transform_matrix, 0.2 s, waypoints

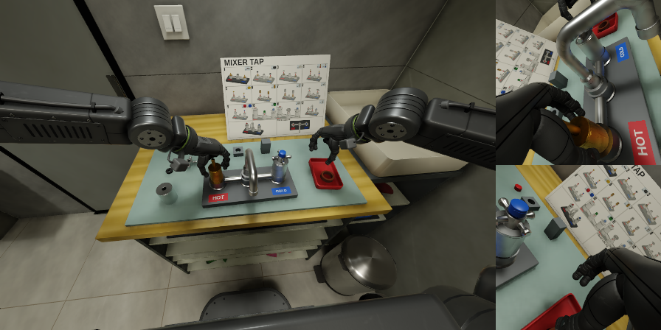R 450 -252 113, 0 0 -100, 96 29 0, 49, tips 12 8 105, 20 70 106, 6 70 105, -8 34 56, -18 33 50. L 434 51 99, -1 2 -100, -53 85 2, 42, tips 13 -12 104, 20 -66 105, 5 -67 105, -8 -34 53, -18 -33 48. Base. Head -6 48. Camera 131 -9 445, 67 -7 -74, -10 -99 0
right matrix: -0.291 0.957 0.000 0.450 0.957 0.291 0.000 -0.252 0.000 0.000 -1.000 0.113; gripper: 0.049; thumb: 0.012 0.008 0.105; index: 0.020 0.070 0.106; middle: 0.006 0.070 0.105; ring: -0.008 0.034 0.056; little: -0.018 0.033 0.050
left matrix: -0.849 -0.529 -0.012 0.434 -0.529 0.848 0.020 0.051 -0.001 0.023 -1.000 0.099; gripper: 0.042; thumb: 0.013 -0.012 0.104; index: 0.020 -0.066 0.105; middle: 0.005 -0.067 0.105; ring: -0.008 -0.034 0.053; little: -0.018 -0.033 0.048
base: 0.000 0.000 0.000
head: -0.100 0.836

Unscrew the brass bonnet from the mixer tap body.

right matrix: -0.291 0.957 -0.001 0.450 0.957 0.291 -0.002 -0.251 -0.001 -0.002 -1.000 0.113; thumb: 0.013 0.008 0.105; ring: -0.008 0.034 0.055
left matrix: -1.000 0.027 0.001 0.437 0.027 1.000 0.005 0.051 -0.001 0.005 -1.000 0.099; thumb: 0.012 -0.012 0.104; index: 0.020 -0.067 0.106; middle: 0.005 -0.066 0.105; ring: -0.008 -0.034 0.055; little: -0.018 -0.033 0.050
